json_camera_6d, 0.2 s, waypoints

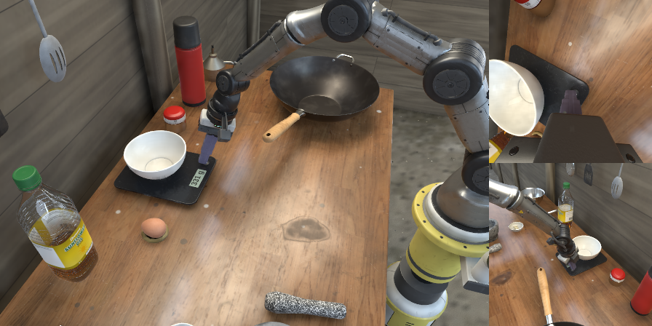R -104 -12 974, -33 68 65, 94 21 26, 0. Camera 707, 0 -72 -70
{"arm": {"position": [-0.104, -0.012, 0.974], "rotation": [-0.039, -0.697, 0.716, 0.942, 0.213, 0.259], "gripper": 0.000}}

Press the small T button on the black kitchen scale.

{"arm": {"position": [-0.099, -0.028, 0.957], "rotation": [-0.143, -0.727, 0.672, 0.932, 0.129, 0.339], "gripper": 0.000}}
